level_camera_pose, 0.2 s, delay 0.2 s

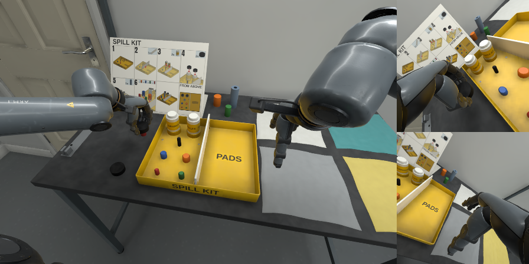R 180 308 295, 0 100 0, 30 0 96, 96, tips 17 -13 122, 29 106 123, 6 107 125, -18 107 121. L -187 412 469, 0 100 0, -34 1 -94, 39, tips 16 -18 123, 26 -73 125, 6 -74 125, -14 -67 121. Base. Head 17 43. Camera 522, 0 69 73, 100 0 0
R545577324500600500530500596096t500500500i500500500m500500500r500500500 L453603367500600500466501406039t500500500i500500500m500500500r500500500 B500500500 E500500

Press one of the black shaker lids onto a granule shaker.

L466597371500600501466501406024t502485498i499509498m500505498
